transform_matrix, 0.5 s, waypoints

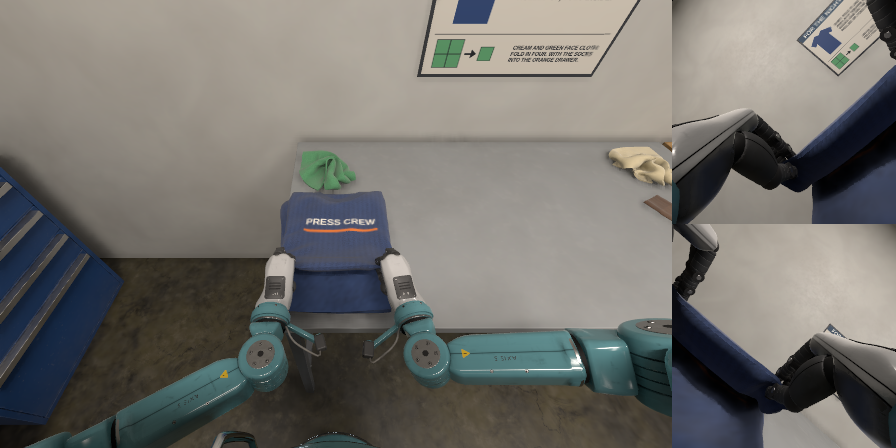R 464 -97 936, 75 10 -65, 65 9 76, 1, tips 20 30 124, 21 48 125, 4 44 124. L 465 101 937, 76 2 -65, -65 -2 -76, 2, tips 11 -30 124, 21 -46 124, 3 -49 127. Base. Head 0 49. Camera 118 0 1455, 66 0 -75, 0 -100 0
right matrix: -0.138 0.647 0.750 0.464 0.990 0.091 0.104 -0.097 -0.001 0.757 -0.653 0.936; gripper: 0.001; thumb: 0.020 0.030 0.124; index: 0.021 0.048 0.125; middle: 0.004 0.044 0.124
left matrix: 0.031 -0.653 0.757 0.465 -1.000 -0.021 0.023 0.101 0.001 -0.757 -0.653 0.937; gripper: 0.002; thumb: 0.011 -0.030 0.124; index: 0.021 -0.046 0.124; middle: 0.003 -0.049 0.127
base: 0.000 0.000 0.000
head: 0.001 0.850

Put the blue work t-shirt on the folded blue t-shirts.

right matrix: -0.138 0.623 0.770 0.434 0.990 0.084 0.110 -0.097 0.003 0.778 -0.629 0.899; gripper: 0.000; thumb: 0.020 0.069 0.105; index: 0.017 0.022 0.110; middle: 0.006 0.034 0.118
left matrix: 0.029 -0.629 0.777 0.435 -1.000 -0.020 0.020 0.101 0.003 -0.777 -0.630 0.900; gripper: 0.000; thumb: 0.020 -0.071 0.105; index: 0.017 -0.022 0.110; middle: 0.006 -0.033 0.117
